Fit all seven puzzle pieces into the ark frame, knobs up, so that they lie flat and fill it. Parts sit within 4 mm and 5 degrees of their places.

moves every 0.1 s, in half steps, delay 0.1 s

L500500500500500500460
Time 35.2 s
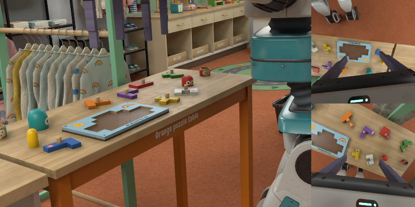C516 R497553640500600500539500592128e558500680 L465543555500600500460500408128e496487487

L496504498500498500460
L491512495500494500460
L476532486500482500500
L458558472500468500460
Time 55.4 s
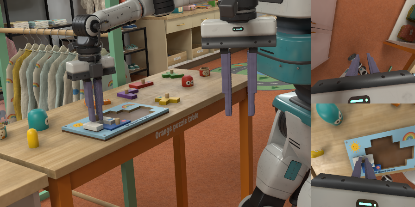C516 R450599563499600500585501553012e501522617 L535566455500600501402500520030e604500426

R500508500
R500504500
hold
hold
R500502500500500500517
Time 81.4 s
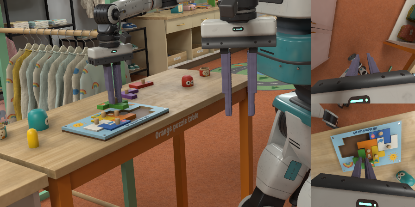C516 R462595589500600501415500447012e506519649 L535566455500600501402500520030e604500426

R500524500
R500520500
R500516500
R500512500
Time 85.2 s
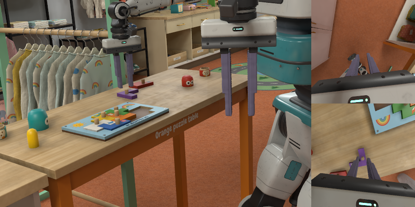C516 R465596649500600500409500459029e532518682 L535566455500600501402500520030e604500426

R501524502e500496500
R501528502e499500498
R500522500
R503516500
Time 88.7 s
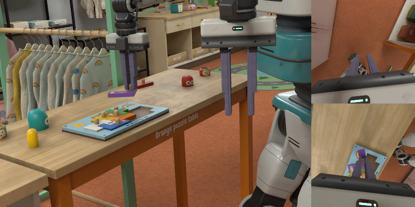C516 R474588603499600500594501466012e516515666 L535566455500600501402500520030e604500426

R510500441500414500500
R510504447500420500500
R508512458500436500500
R507518469499452498500
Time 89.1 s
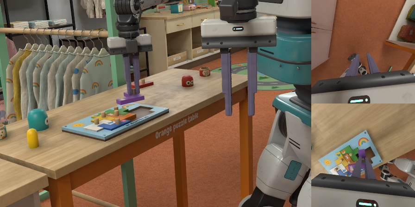C516 R476588591499600500595500530012e510516658 L535566455500600501402500520030e604500426

R504518482499470498500
R501514492498486501500
hold
R502502499500500500500
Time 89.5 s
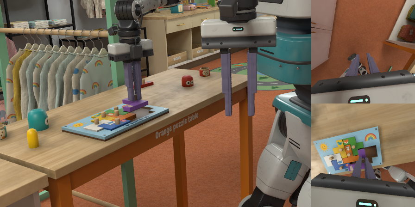C516 R477592586500600500585500553012e509518655 L535566455500600501402500520030e604500426

hold
hold
hold
R499506498
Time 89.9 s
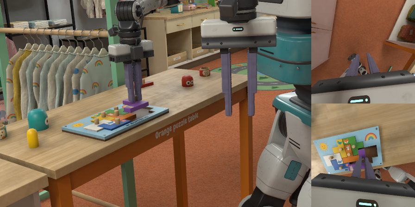C516 R477592586500600500585500553012e509518655 L535566455500600501402500520030e604500426

R499516498500498500500
R500524500
R500526500
R500524500
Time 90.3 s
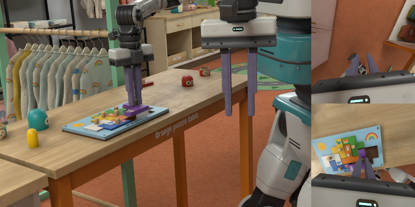C516 R477597586500600500585500553012e509520654 L535566455500600501402500520030e604500426

R500520500
R500516500
R500514500
R500508500
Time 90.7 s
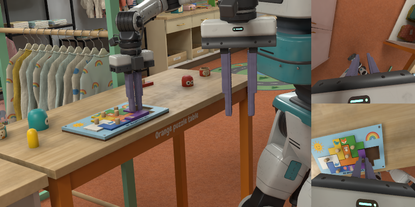C516 R477600586500600500585500553012e509521654 L535566455500600501402500520030e604500426

R500504500
hold
hold
R500502500500500500517
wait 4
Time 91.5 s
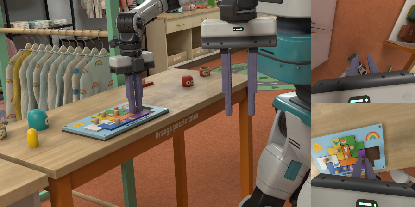C516 R477601586500600500585500553013e509522653 L535566455500600501402500520030e604500426

hold
hold
hold
R500488500
R498474501
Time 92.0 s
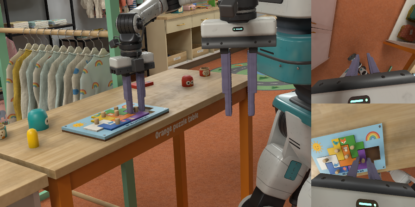C516 R477601586500600500584500553029e509522653 L535566455500600501402500520030e604500426

R499458506
R502454519500502500500
R503468546500504500500e519474541
R502486577500504500500e533482558
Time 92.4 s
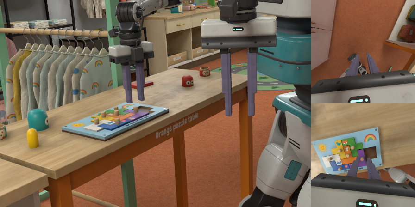C516 R477593589499600500585501553029e509519656 L535566455500600501402500520030e604500426

R501496603502504499500
R501500618502506499500
R502502623500506500500
R503502624500506500500
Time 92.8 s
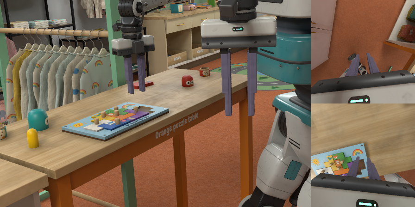C516 R478592612499600500587501549029e519516671 L535566455500600501402500520030e604500426

R503500624502506499500
R502500623502508499500
R502500623500508500500
R502500623500506500500
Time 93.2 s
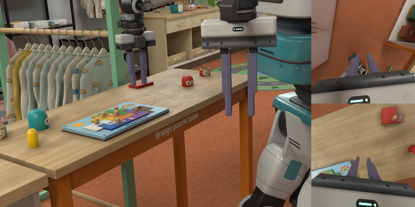C516 R478592639500600500589500545029e535515685 L535566455500600501402500520030e604500426

R503500624502506499500
R502500623502506499500
R501502616500506500500
R501506606501506502500
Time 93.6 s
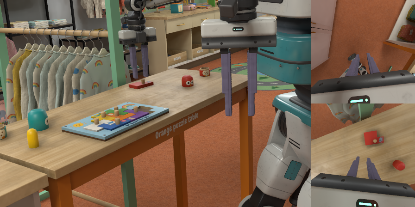C516 R479592666500600499591500541029e548513691 L535566455500600501402500520030e604500426

R501514586503504500500
R501522563502504499500
R501522537
R501514517
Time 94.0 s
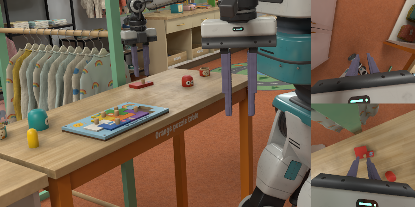C516 R479595683500600499593500537029e552513693 L535566455500600501402500520030e604500426

R501506507
hold
hold
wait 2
R500512500
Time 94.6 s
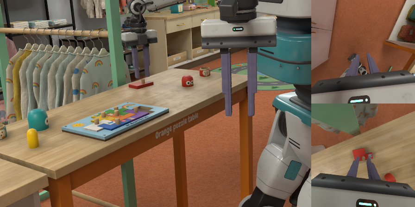C516 R479597684500600500593500537029e552513693 L535566455500600501402500520030e604500426

R501524502
R501526502
R500522500
R500516500
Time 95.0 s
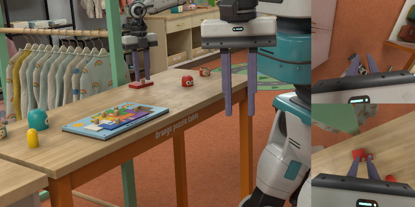C516 R479600685500600500593500537029e552514693 L535566455500600501402500520030e604500426

R500508500
hold
hold
R500500500500500500471
hold
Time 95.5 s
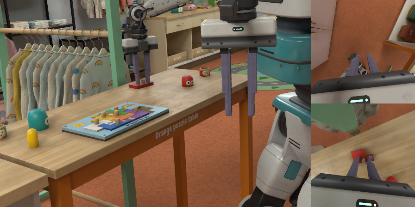C516 R480603684500600500593500537029e551514693 L535566455500600501402500520030e604500426

hold
hold
hold
hold
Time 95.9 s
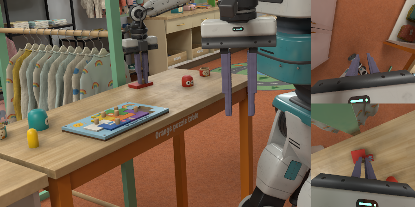C516 R479603685500600500593500537012e551514693 L535566455500600501402500520030e604500426

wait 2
R500488500
R500470497
R501446484500508500500
R500430464500516500500
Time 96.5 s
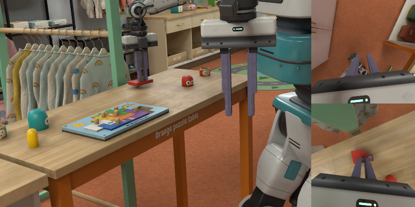C516 R480598684500600500593500537012e552514693 L535566455500600501402500520030e604500426

R502444430500530500500
R503470399500544500500
R504490381500550500500
R503498374499554498500e455500482 Le498500501
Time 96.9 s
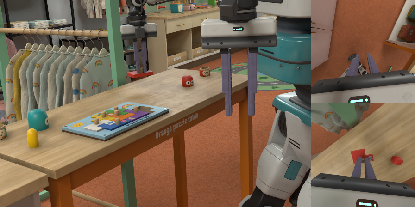C516 R480588667499600501599501512012e551513693 L535566455500600501402500520030e604500426

R504500371499556498500
R504498371498556501500
R506502371497556500500
R505500372497556500500
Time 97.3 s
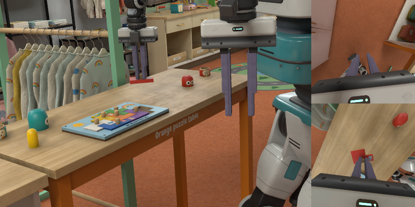C516 R481588639500600501596501471012e540514688 L535566455500600501402500520030e604500426

R502500372500556500500e427504445
R503500374500556500500e426504434
R504500378498554501500e432504431 Le500502500
R504504388498550501500e441504434
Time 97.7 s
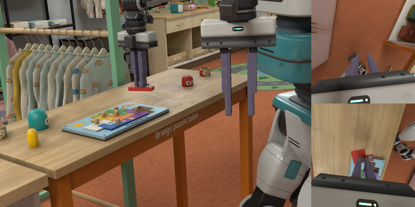C516 R481588611500600501576500435012e524515675 L535566455500600501402500520030e604499426

R501510410498542501500
R501516433497530500500
R502520460497518500500
R498514481500510500500
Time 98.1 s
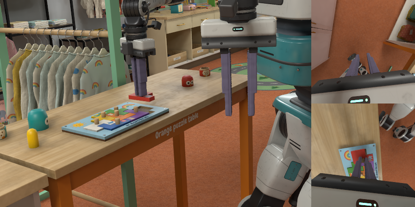C516 R482591593500600500555500417012e513517662 L535566455500600501402500520030e604501426

hold
hold
R501500502
hold
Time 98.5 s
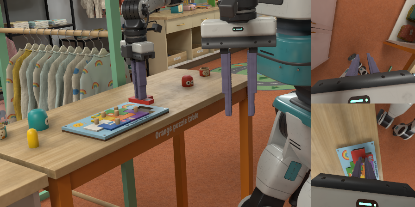C516 R481592592500600500553500415012e512518660 L535566455500600501402500520030e604501426

hold
R500508500500498500500
R500518500
R500524500
R500524500
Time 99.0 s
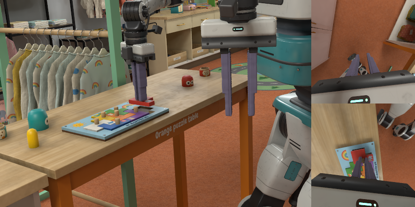C516 R482594592500600500554500416012e512519660 L535566455500600501402500520030e604501426

R500522500
R500520500
R498516501
R498512501
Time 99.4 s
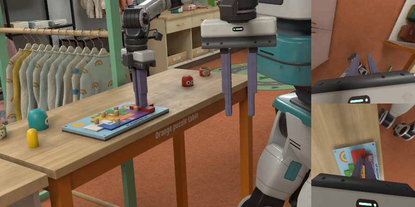C516 R482599592500600500554500416012e512521660 L535566455500600501402500520030e604501426

R500508500
R502506499
hold
hold
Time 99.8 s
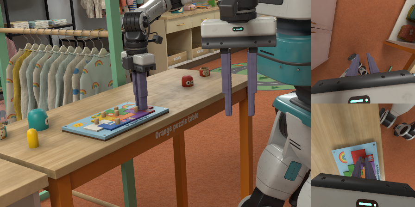C516 R481601592500600500554500416012e512522659 L535566455500600501402500520030e604501426

R500500500500500500517
hold
hold
hold
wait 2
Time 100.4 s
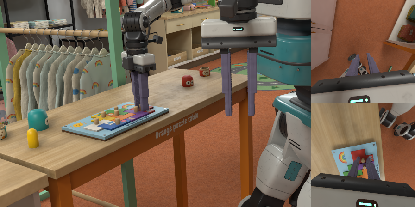C516 R482601592500600500554500416030e512522659 L535566455500600501402500520030e604501426

hold
hold
R500490500
R500474500
R501444504
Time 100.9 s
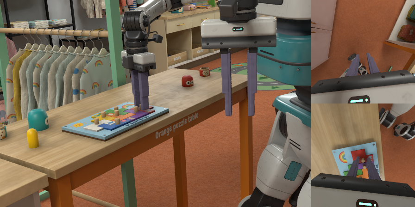C516 R482600592500600500554500416029e512521659 L535566455500600501402500520030e604501426

R503418513
R510404533
R516404551
R517422555
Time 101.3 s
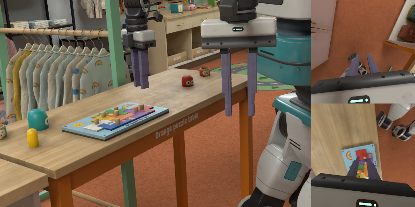C516 R483582597499600500554500416029e514515664 L535566455500600501402500520030e604501426

R515444549
R510470533
R503490518
R501498507
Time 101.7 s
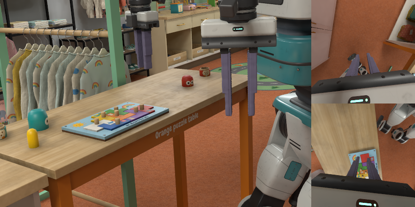C516 R486571605500600500554500416029e520511672 L535566455500600501402500520030e604501426

hold
hold
hold
hold
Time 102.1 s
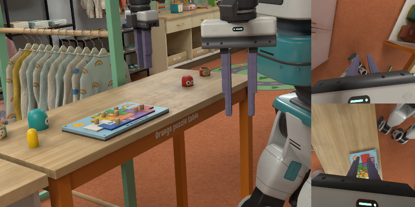C516 R486571606500600500554500416029e521511672 L535566455500600501402500520030e604501426

hold
hold
hold
hold
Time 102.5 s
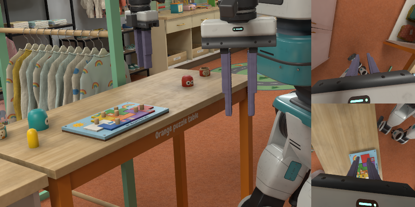C516 R486571606500600500554500416029e521511672 L535566455500600501402500520030e604501426

done
